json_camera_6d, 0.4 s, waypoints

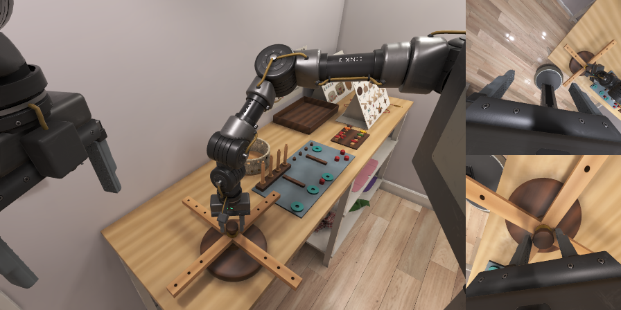R -3 222 781, 5 83 56, -100 6 0, 48. L -168 69 266, 5 81 58, 28 -57 78, 110. Camera 1552, -5 -81 -58
{"right": {"position": [-0.003, 0.222, 0.781], "rotation": [0.035, 0.559, -0.829, -0.998, 0.057, -0.003], "gripper": 0.048}, "left": {"position": [-0.168, 0.069, 0.266], "rotation": [-0.960, -0.118, 0.254, 0.275, -0.568, 0.776], "gripper": 0.110}}

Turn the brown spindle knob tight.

{"right": {"position": [-0.003, 0.222, 0.781], "rotation": [0.036, 0.559, -0.829, -0.998, 0.058, -0.004], "gripper": 0.028}, "left": {"position": [-0.168, 0.069, 0.266], "rotation": [-0.960, -0.118, 0.255, 0.276, -0.568, 0.775], "gripper": 0.110}}
